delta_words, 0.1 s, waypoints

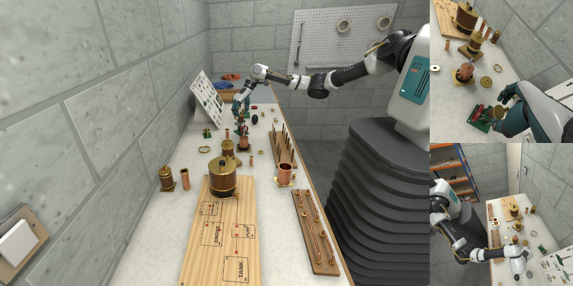R 120 469 1066, 0 100 0, -87 0 -50, 38, tips 15 22 124, 24 75 125, 7 75 125, -10 40 65, -22 39 59. Base. Camera 592, -3 52 85, 100 6 0

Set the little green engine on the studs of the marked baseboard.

R down 10 tipaway 0 open 7t500495501i500502500m500502501r500501500l500499501
